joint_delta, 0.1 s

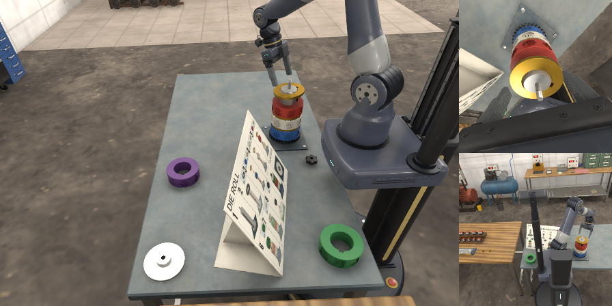R joints 48 31 92 -4 76 -7, 283 -270 275, -28 21 -94, -63 -77 2, 93. Torso joints 575. Base. Camera 495 778 815, 0 -76 -65, -100 3 -4

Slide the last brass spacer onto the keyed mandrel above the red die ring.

R510589401506627559517 B500500500
